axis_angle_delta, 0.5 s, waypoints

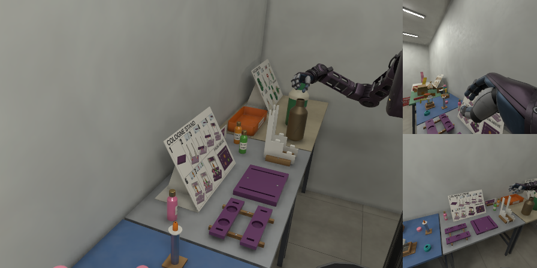R 448 -120 391, -13 85 -52, 78 41 48, 19, tips 13 25 104, 20 56 105, 5 56 105, -8 34 55, -18 33 50. Base. Camera 267 1355 816, 36 -83 -42, -91 -41 4

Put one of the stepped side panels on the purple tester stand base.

position: -0.2 -2.3 -9.4; rotation: -0.62 -0.74 0.26 34.2; gripper: 2.6; thumb: 0.0 -0.5 0.1; index: 0.0 0.2 0.0; middle: 0.0 0.2 0.1; ring: 0.0 0.0 0.1; little: 0.0 0.0 0.1
base: 0.0 0.0 0.0
